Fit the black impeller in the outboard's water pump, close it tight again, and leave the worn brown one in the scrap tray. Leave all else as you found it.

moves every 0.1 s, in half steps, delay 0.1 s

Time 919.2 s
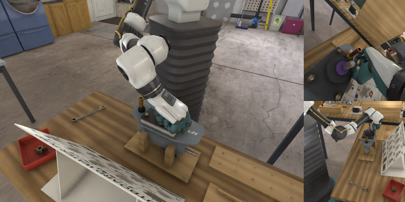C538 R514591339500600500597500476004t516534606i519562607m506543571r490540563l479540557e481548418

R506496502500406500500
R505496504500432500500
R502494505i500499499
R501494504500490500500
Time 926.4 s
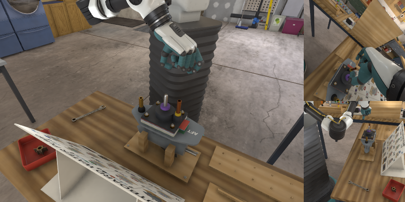C538 R519556360500600500589500455028t516517606i516577607m507543574r490540566l478539559e446524428

hold
R504498501
hold
hold
hold
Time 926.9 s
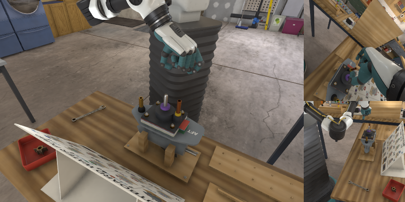C538 R519556360500600500589500455028t516517606i516577607m507543574r490540566l478539559e446525428

hold
hold
hold
hold
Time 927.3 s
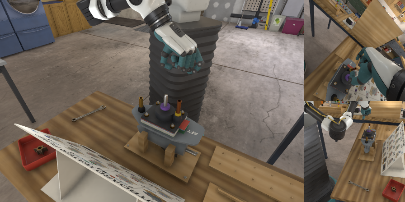C538 R519556360500600500589500455028t516517606i516577607m507543574r490540566l478539559e446525428

hold
hold
hold
hold
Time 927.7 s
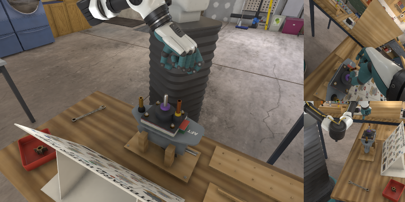C538 R519556360500600500589500455028t516517606i516577607m507543574r490540566l478539559e446525428

done
